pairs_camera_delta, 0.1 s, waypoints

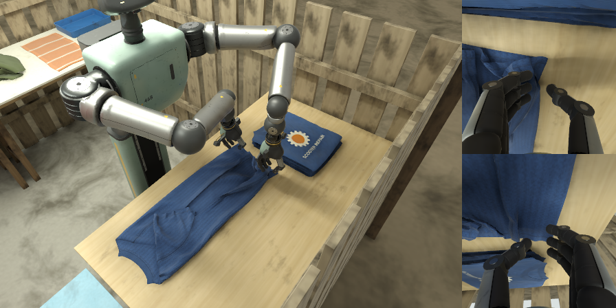R 21 -41 1412, 19 50 84, -77 -46 45, 24, tips 0 -21 145, 23 20 146, 0 20 146, -23 20 146. L 162 56 1316, 3 69 72, 76 45 -46, 24, tips 0 22 145, 23 -20 146, 0 -20 147, -23 -20 147. Base. Camera 1056, -2 -69 -72

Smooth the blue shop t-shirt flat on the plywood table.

R: position x=+9 y=-5 z=+14 rotation rx=-0.7 ry=-0.2 rz=+0.2 grip=-1 thumb thumb_x=+0 thumb_y=+0 thumb_z=+0 ring ring_x=+0 ring_y=-1 ring_z=+0 | L: position x=+0 y=+2 z=+1 rotation rx=+0.2 ry=-0.1 rz=+0.1 grip=-1 thumb thumb_x=+0 thumb_y=+0 thumb_z=+0 index index_x=+0 index_y=+0 index_z=+0 middle middle_x=+0 middle_y=+0 middle_z=+0 ring ring_x=+0 ring_y=+0 ring_z=+0 | base forward=+0 left=+0 turn_left=+0.0
